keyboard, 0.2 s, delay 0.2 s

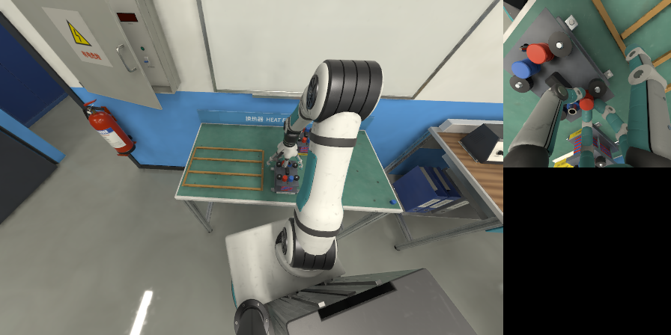R 176 724 547, 0 100 0, 11 0 99, 20, tips 0 -18 147, 89 -29 145, 11 14 147, -11 15 146, -89 -29 145. Base. Camera 828, 0 82 58, 100 0 0

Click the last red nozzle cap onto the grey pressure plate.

> d1 r9 z11 thumb 0 -3 0 index 13 -4 -8 middle 2 3 0 ring -2 2 0 little -13 -4 -8
